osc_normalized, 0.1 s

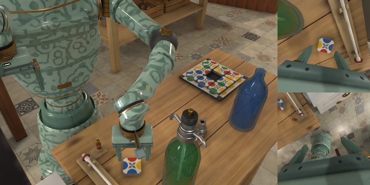R 386 -146 1006, 0 0 -100, 0 -100 0, 110. L 602 101 818, -1 1 -100, -43 -91 0, 72. Base. Camera 1016 -83 1465, -68 33 -65, 45 89 -1

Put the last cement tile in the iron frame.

[0.000, 0.000, 0.000, 0.000, 0.000, 0.000, -1.00, 0.002, 0.001, -0.008, 0.000, 0.000, 0.000, -0.32, 0.000, 0.000, 0.000]
